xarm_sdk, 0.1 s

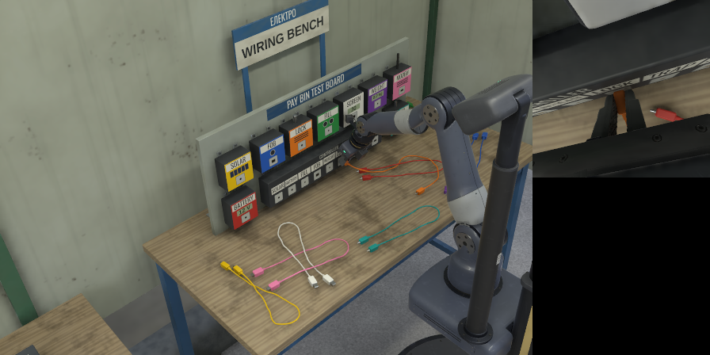R 629 -38 63, 51 1 -86, 3 -100 1, 14. Base. Camera -602 1150 1242, 67 -46 -58, -62 -78 -8
arm.set_servo_cartesian([628.7, -38.2, 62.8, 179.4, -30.5, 1.8])
arm.set_gripper_position(106)
base.move(0.0, 0.0, 0.0)

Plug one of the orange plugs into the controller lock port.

arm.set_servo_cartesian([627.7, -37.6, 63.0, 179.4, -30.5, 1.8])
arm.set_gripper_position(237)
